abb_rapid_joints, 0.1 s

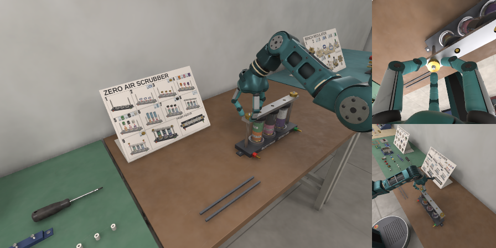R joints 17 15 97 26 -82 140, 506 -77 971, 0 0 -100, -89 -45 0, 36, tips 0 -26 152, 22 13 152, -23 13 152. Torso joints 822. Base. Camera 109 435 1336, 72 -44 -53, -56 -82 -8
MoveAbsJ [16.7,15.2,96.8,26.5,-81.7,139.8], vmax, fine, tool0;
g_MoveTo 35.8;
Set_thumb [0.0,-26.4,152.0];
Set_index [22.2,12.8,152.1];
Set_middle [-23.0,13.3,152.4];
Set_torso [822.3];
Set_base [0.0,0.0,0.0];

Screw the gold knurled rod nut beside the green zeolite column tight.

MoveAbsJ [18.7,18.1,92.4,34.9,-89.7,123.4], vmax, fine, tool0;
g_MoveTo 36.7;
Set_thumb [0.0,-27.1,151.3];
Set_index [22.8,13.6,152.8];
Set_middle [-22.3,13.6,151.7];
Set_base [0.1,0.0,0.0];
